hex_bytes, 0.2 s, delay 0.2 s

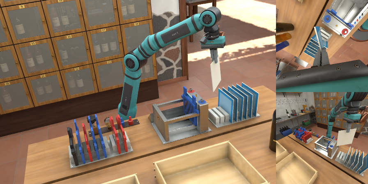R 328 564 1333, 9 99 -6, -87 10 48, 2. Base. Camera 1829, -5 46 88, 99 12 0

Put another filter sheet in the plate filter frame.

98589C7DC7E783BC73FFF800800800
